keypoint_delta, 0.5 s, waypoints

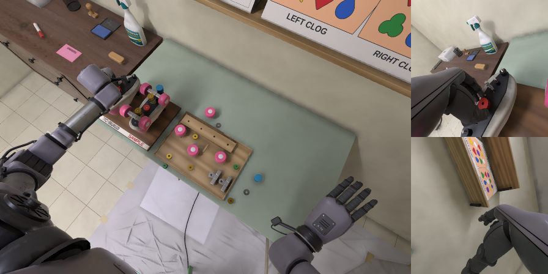R 368 570 44, 82 44 37, 18 -80 57, 96, tips 15 -12 123, 26 105 124, 5 106 125, -16 106 122, -40 102 103. L -379 724 503, 0 100 0, 39 0 -92, 24, tips 15 -25 124, 22 -65 125, 5 -63 125, -11 -40 63, -27 -38 56. Base. Head 33 69. Camera 869, 0 93 36, 100 0 0

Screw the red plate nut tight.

R501500500i500500500m500500500r500500500 L501505501530499515470500483t501503500i501495500m500493500r500500503l500500503 B500500500 E499500
